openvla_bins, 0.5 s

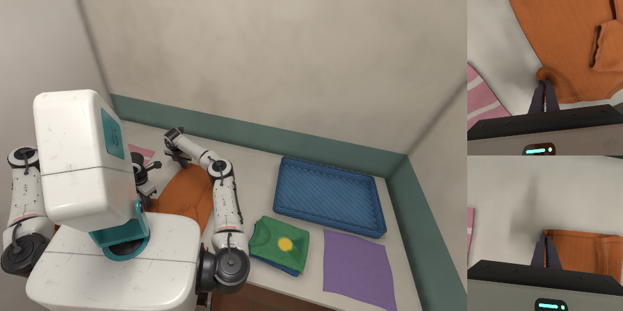R -250 52 1183, -1 50 87, 97 23 -13, 5. L -373 213 1001, -7 72 69, 79 47 -40, 5. Base. Camera 887, 7 -72 -69

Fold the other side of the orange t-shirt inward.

136 121 119 135 111 146 0 144 111 105 133 105 118 13 128 128 128
